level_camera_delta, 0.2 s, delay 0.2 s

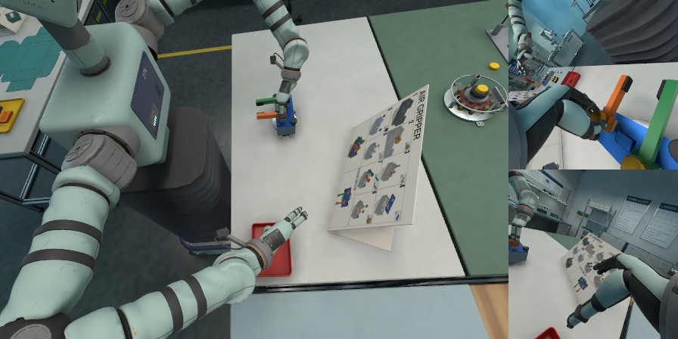R -1 628 177, 12 85 51, 87 -34 36, 81, tips 13 -10 103, 18 89 104, 3 90 105. L 16 730 610, 0 100 0, 37 0 93, 17, tips 16 -24 104, 17 -54 105, 3 -53 105. Base. Camera 1714, -10 88 46, 99 12 0

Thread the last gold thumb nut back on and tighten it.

R500500500 L500499500500504500484t496470486i500520492m501509496 B500500500
